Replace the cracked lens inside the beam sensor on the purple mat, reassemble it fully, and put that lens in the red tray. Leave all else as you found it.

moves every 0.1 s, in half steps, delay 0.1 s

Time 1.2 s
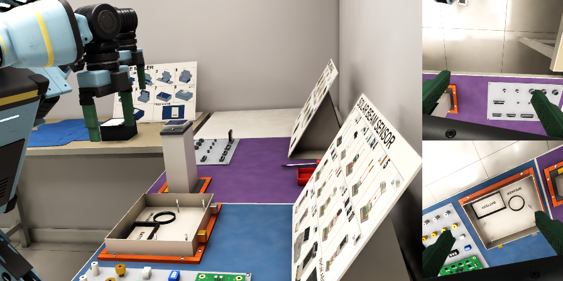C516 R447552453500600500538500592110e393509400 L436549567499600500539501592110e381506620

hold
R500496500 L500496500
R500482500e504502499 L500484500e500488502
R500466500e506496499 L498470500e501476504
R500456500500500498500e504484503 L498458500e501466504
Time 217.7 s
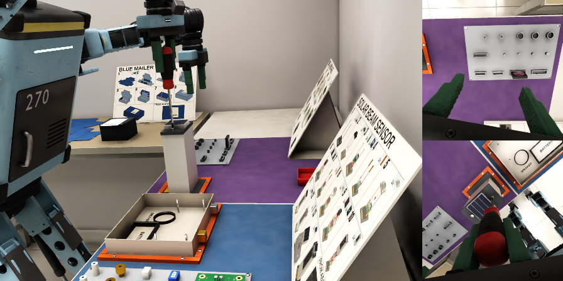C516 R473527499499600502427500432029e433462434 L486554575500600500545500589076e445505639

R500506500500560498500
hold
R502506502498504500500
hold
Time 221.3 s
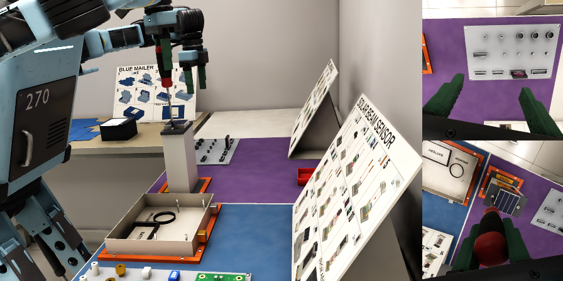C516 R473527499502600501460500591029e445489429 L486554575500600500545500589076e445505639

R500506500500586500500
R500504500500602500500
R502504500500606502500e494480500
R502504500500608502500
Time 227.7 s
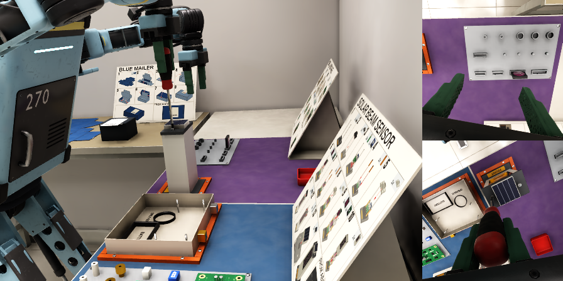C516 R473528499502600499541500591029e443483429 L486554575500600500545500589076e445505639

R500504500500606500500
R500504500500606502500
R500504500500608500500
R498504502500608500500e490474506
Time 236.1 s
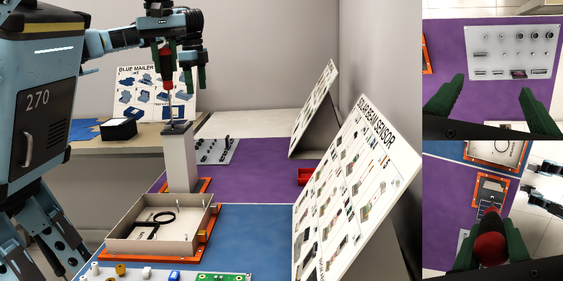C516 R473528499499600502404500473029e432460434 L486554575500600500545500589076e445505639

R500486500500492498500
R500484500500454500500
R500492500500414500500
R500498500500398500500
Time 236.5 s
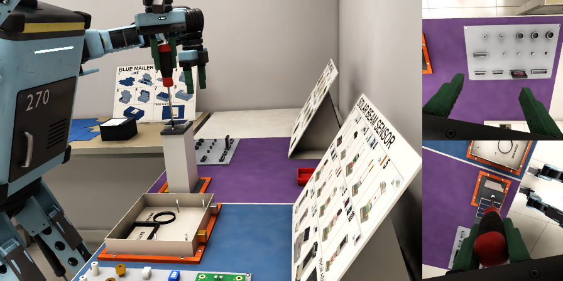C516 R473526499500600502406501467029e432460434 L486554575500600500545500589076e445505639

R500498498500394500500
R500498498500394500500e514524493
R500500500500396498500
R500500500500396498500
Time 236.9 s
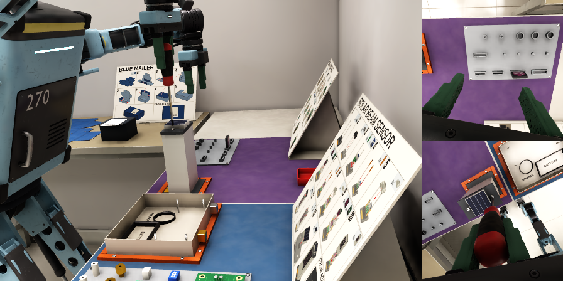C516 R473525499498600501465500406029e436467432 L486554575500600500545500589076e445505639

R500500500500394500500
R500500500500394500500
R500500500500394500500
R500500500500394500500e508516500
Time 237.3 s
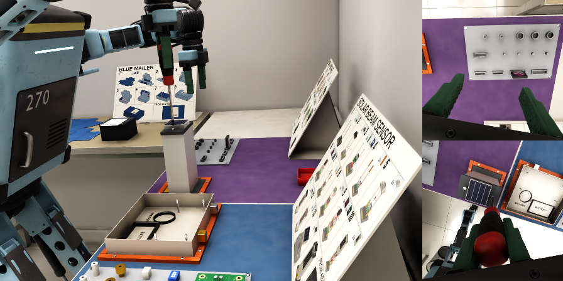C516 R473525499498600499544500410029e439473431 L486554575500600500545500589076e445505639

R500500500500394500500
R500500500500394500500
R500502500500396500500
R500500500500396500500
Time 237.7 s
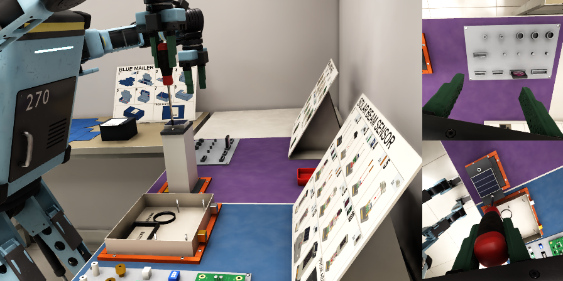C516 R473525499499600498595500470029e441478430 L486554575500600500545500589076e445505639

R500500500500394500500
R500500500500394500500e506518498
R500500500500394500500
R500500500500394498500
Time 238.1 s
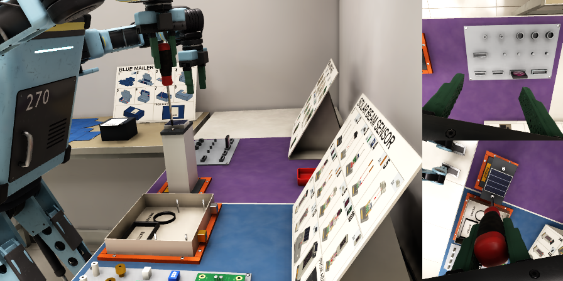C516 R473525499501600498588501548029e443483430 L486554575500600500545500589076e445505639

R500502500500394500500
R500500500500394500500e504514498
R500502500500394500500
R500502502500394498500e498496496
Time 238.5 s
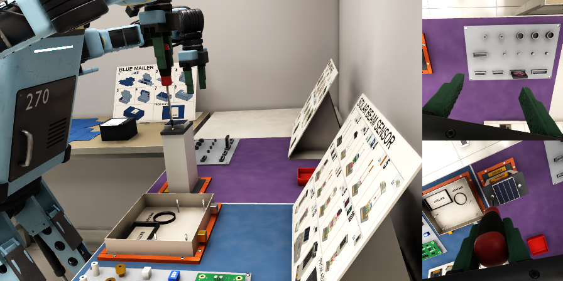C516 R473526499502600499526500596029e444487429 L486554575500600500545500589076e445505639

R500504502500402500500e496492494
R500502500500440500500
R500504500500478500500
hold
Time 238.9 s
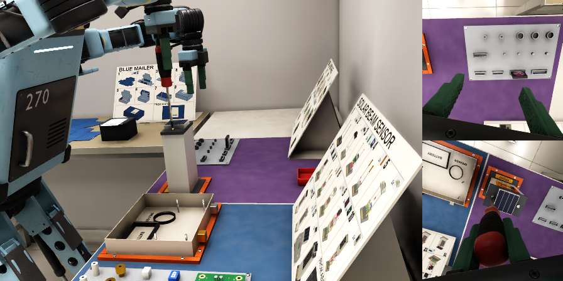C516 R473526499502600501464500593029e444487429 L486554575500600500545500589076e445505639

R500502500
hold
hold
R500506500
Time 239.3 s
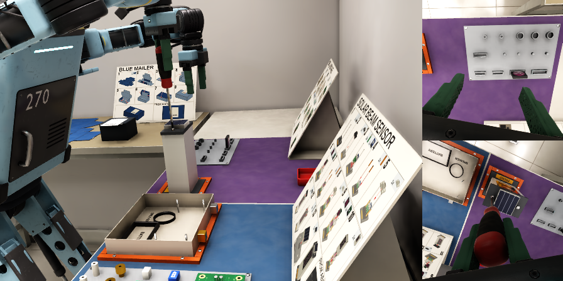C516 R473527499502600501460500591029e444487429 L486554575500600500545500589076e445505639

R500510500500508500500
R500510498500542500500
R500506498500580500500
R500506500500598500500
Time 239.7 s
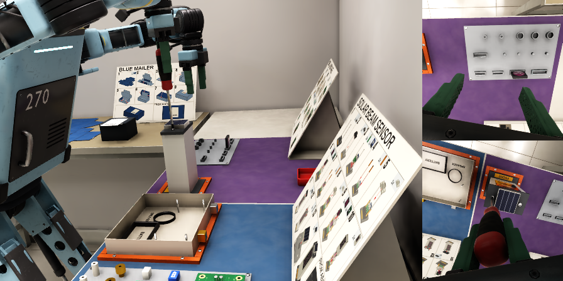C516 R473528499502600500481500598029e444487428 L486554575500600500545500589076e445505639

R500506500500602502500e494480502
R500506500500600502500
R500506500500600502500
R500506500500600502500
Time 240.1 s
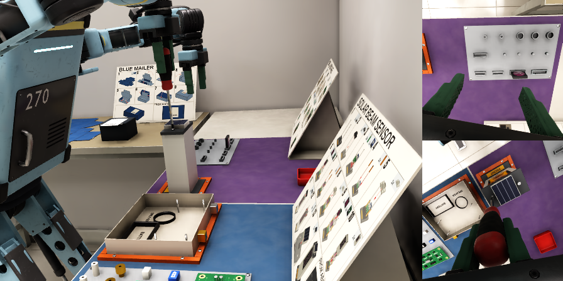C516 R473528499502600499554500584029e443483429 L486554575500600500545500589076e445505639

R500506500500602500500
R500506500500602500500e492476502
R500506500500600500500
R500506502500602500500
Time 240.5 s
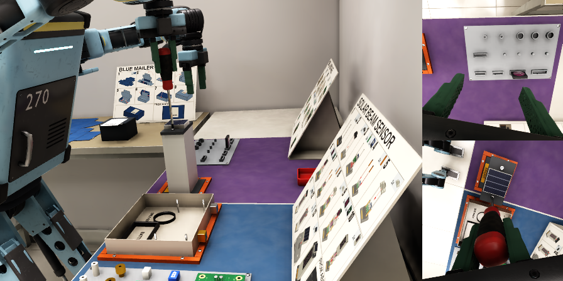C516 R473528499500600498597500523029e442479430 L486554575500600500545500589076e445505639

R500506502500600500500
R500506502500600500500
R500506502500600500500e490478504
R500506502500602500500
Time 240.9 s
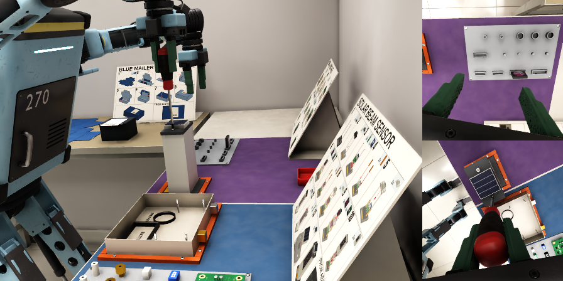C516 R473528499499600498586500450029e440475431 L486554575500600500545500589076e445505639

R500506502500602500500
R500506502500602500500
R502506500500602500500e486474505
R502506500500602500500
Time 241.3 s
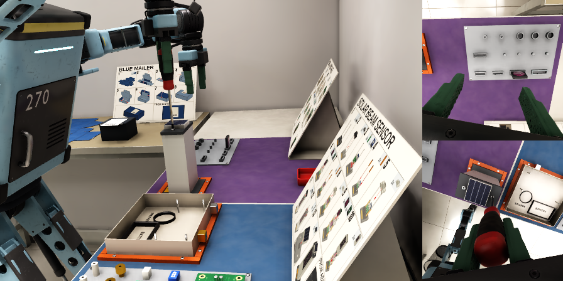C516 R473528499498600500527500404029e438470432 L486554575500600500545500589076e445505639

R502506502500598500500
R500506502500574500500
R502500500500492500500
hold
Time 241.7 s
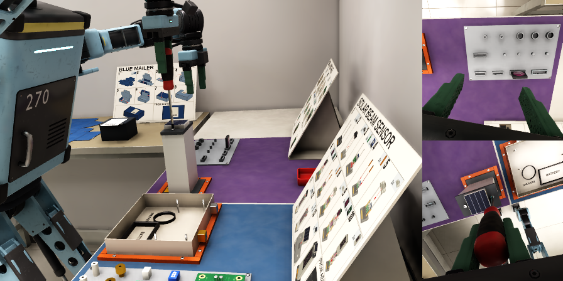C516 R473528499498600501473500404029e435465433 L486554575500600500545500589076e445505639

hold
R500500500
hold
R500498500
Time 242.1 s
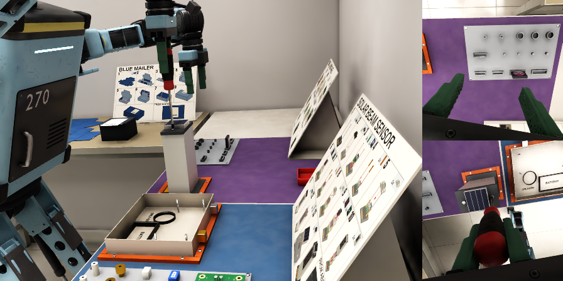C516 R473528499497600501486500401029e436466432 L486554575500600500545500589076e445505639

R500484500
R500466502
R503470514500490500500
R505488530500478500500
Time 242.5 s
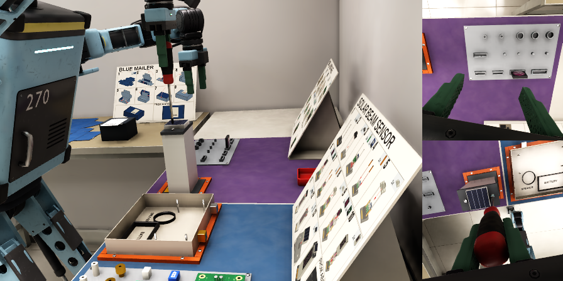C516 R473523499498600501486501401029e435465433 L486554574500600500545500589076e445505639

R511498554500474500500
R516502573500472498500
R513506567500470498500
R510506550500468500500
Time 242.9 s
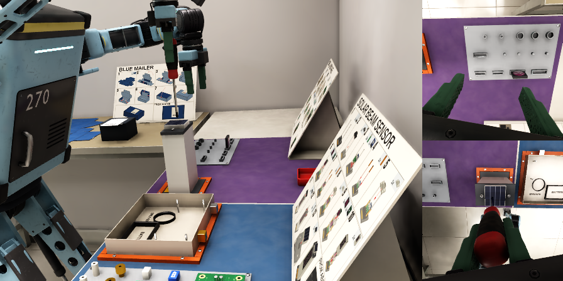C516 R476523512498600500507500400029e438467443 L486554575500600500545500589076e445505639

R505504526500448500500
R502502506500418498500e508516504
R500500500502400498500
R500500498500396500500
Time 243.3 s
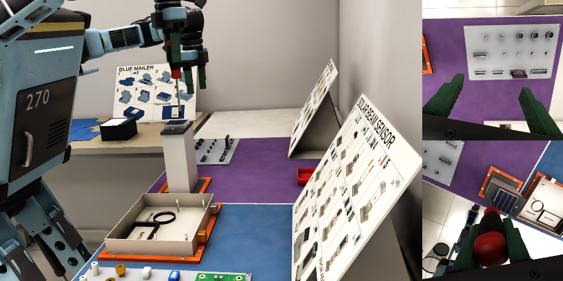C516 R477523517499600499554500416029e441471450 L486554575500600500545500589076e445505639

R500502500500398500500e508514502
R500500500500398500500
R500498500500396500500
R500500498500396500500
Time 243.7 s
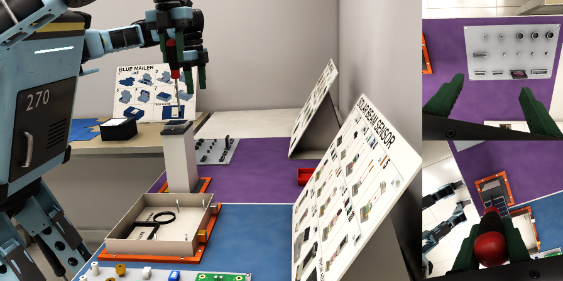C516 R477524517499600498595500469029e443474449 L486554575500600500545500589076e445505639

R500502500500396500500
R502500500500398498500
R500500500500398498500
R500500500500398500500
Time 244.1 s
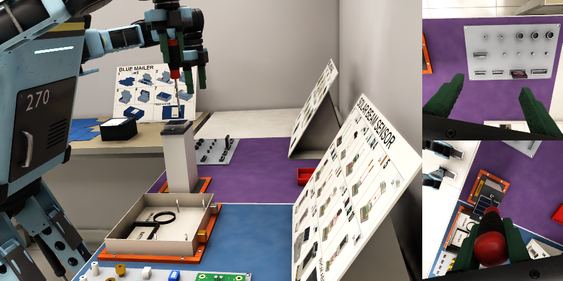C516 R477524517502600498584499554029e445479448 L486554575500600500545500589076e445505639

R500500500498396500500e504510500
R502500502498396500500
R500500502500398500500
R500500500500398500500
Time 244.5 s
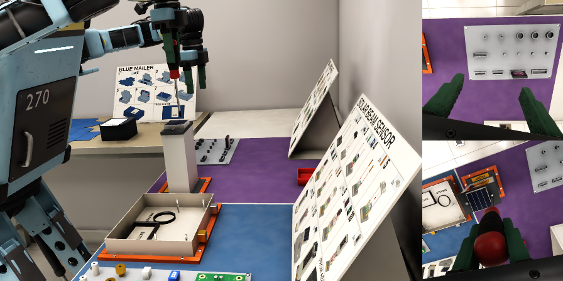C516 R477524517503600499530500596029e446482448 L486554575500600500545500589076e445505639

R500498498500396498500
R500500500500398500500
R500500502500396500500
R500500502500398500500
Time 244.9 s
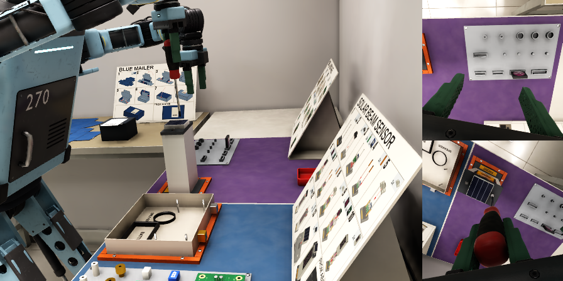C516 R477524517502600501445500584029e447486447 L486554575500600500545500589076e445505639

R498500500500432498500e500500496
R498500500498474498500
hold
hold
